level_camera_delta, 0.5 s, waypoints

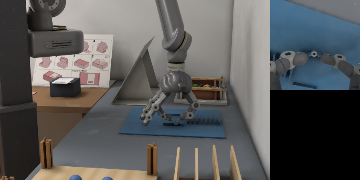R 141 419 1315, 0 100 0, -100 0 -9, 26, tips 0 -27 158, 30 111 168, 0 22 160, -30 114 166. Base. Camera 453, 0 23 97, 100 1 0

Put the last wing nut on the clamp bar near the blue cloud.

R493479456500436500485t500501499i500500500m500497499r500496502 B500500500
